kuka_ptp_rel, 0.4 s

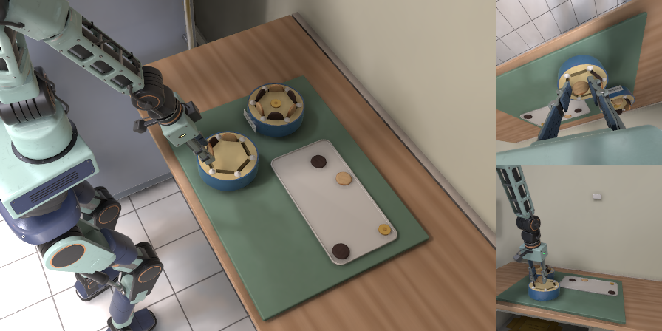R joints -71 -15 -113 145 -16 10 -12, 325 -218 129, 37 -9 -92, 29 96 3, 40. Torso joints 390. Camera -89 -897 1180, 36 45 -82, 79 -62 1

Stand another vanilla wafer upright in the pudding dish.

PTP_REL {A1 -5.75, A2 0.39, A3 -5.29, A4 0.73, A5 -2.54, A6 -1.24, A7 1.17}
GRIP(38.8)
